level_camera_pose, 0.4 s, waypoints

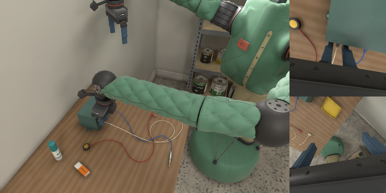R -116 399 828, 0 100 0, -52 0 85, 110. L -173 639 550, -17 98 6, 32 0 95, 22. Camera 688, 0 68 74, 100 0 0
R471600457500600500448500585110 L457660388483598506532500595022

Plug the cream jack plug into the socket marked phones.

L467646384483598506533500594022
